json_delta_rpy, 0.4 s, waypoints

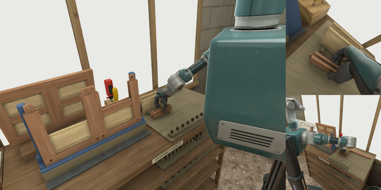R 429 -403 51, -1 2 -100, 91 -41 -1, 28, tips 15 26 124, 24 68 125, 6 68 125, -10 40 66, -21 39 60. Base. Camera 69 388 567, 47 -77 -43, -87 -49 -8

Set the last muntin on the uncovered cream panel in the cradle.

{"arm": {"position": {"x": 0.3, "y": -0.2, "z": -0.4}, "rotation": {"roll": 0.0, "pitch": -0.1, "yaw": -0.1}, "grip": 0.17, "thumb": {"thumb_x": 0.0, "thumb_y": 5.0, "thumb_z": 0.0}, "index": {"index_x": 0.0, "index_y": -4.9, "index_z": 0.0}, "middle": {"middle_x": 0.0, "middle_y": -6.0, "middle_z": 0.0}, "ring": {"ring_x": -0.1, "ring_y": 0.0, "ring_z": -0.3}, "little": {"little_x": 0.8, "little_y": 0.2, "little_z": -0.5}}}
